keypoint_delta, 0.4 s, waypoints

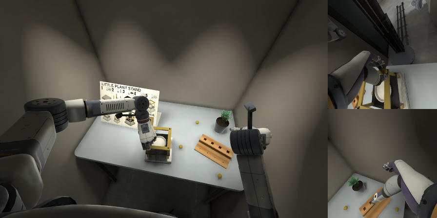R 350 487 310, 6 77 64, 99 0 -10, 96, tips 15 -12 123, 21 106 124, 4 106 125, -13 107 122, -28 104 102. L -93 641 325, 1 100 0, -29 0 96, 15, tips 16 -32 124, 23 -63 125, 6 -62 125, -10 -44 56, -20 -37 58. Base. Camera 1648, 0 75 66, 100 0 0

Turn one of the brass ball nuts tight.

R501500498498499502498499503t500500500i500500500r500500500 L501499499518499486479499515t502467485i498518493m499518491r500500500l500499499 B499500500
